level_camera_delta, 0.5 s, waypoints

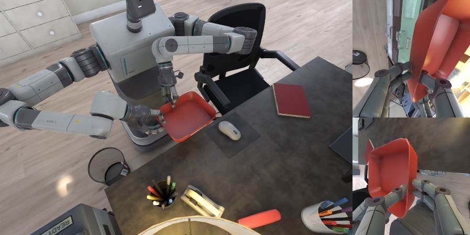R -83 589 368, 62 77 16, -59 59 -56, 7, tips 0 -14 145, 12 10 146, -12 10 146. L -41 607 483, 12 80 -59, 57 -55 -62, 0, tips 0 9 145, 12 -6 146, -12 -6 145. Camera 1489, -3 83 56, 100 4 0

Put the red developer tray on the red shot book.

R452445484500500502553t500475500i500528500m500528500 L541498494500485500500t500479489i500517492m500515493
